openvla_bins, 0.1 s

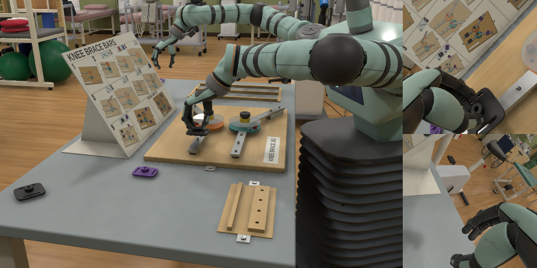R -139 -259 1485, 1 93 37, -98 9 -19, 31, tips 13 18 104, 20 61 105, 5 61 105. L -7 -19 1022, 1 93 37, 98 6 -19, 11, tips 11 -29 105, 20 -53 106, 5 -51 105. Base. Camera 432, -1 -93 -37

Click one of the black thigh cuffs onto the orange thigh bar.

128 128 128 128 128 128 98 128 128 128 128 128 128 128 128 128 128 132 130 128 127 128 1 128 128 128 128 128 128 128 128 128 128 128 128
